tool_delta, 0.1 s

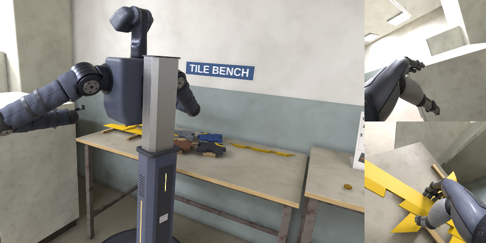R -270 418 1603, 15 98 -12, -98 16 11, 50, tips 15 13 124, 21 78 125, 4 79 125, -13 78 121, -27 84 109. L -686 347 1273, -57 64 51, 71 70 -9, 96, tips 15 12 123, 21 -106 124, 4 -106 125, -13 -107 122, -28 -104 102. Base. Camera 530, 2 24 97, 100 -6 0

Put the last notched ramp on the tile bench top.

R498483504499503518485t501522496i500487498m500492498r500497500 L500500500i500500500m500500500
